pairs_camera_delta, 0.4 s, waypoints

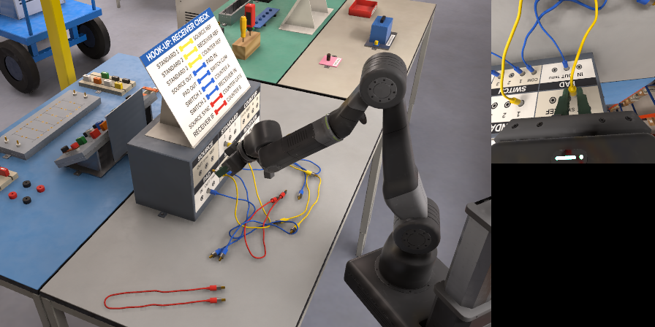R -71 23 1577, -58 43 69, -46 53 -71, 13. Camera 1136, 0 -80 -60

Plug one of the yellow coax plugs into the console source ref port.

position x=+23 y=-36 z=+34 rotation rx=+0.3 ry=-1.8 rz=-1.5 grip=-13
